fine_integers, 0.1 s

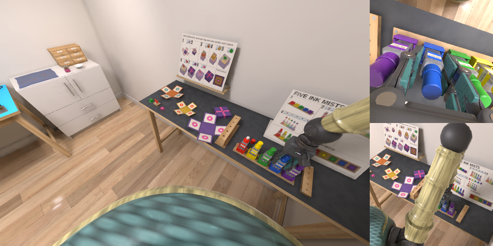R 483 -375 78, 1 0 -100, 45 89 0, 39. Camera 129 16 623, 67 14 -73, 21 -98 0
48301,-37513,7817,7258,30511,48,3875

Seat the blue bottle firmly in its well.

48296,-37539,7399,7249,30497,66,3875
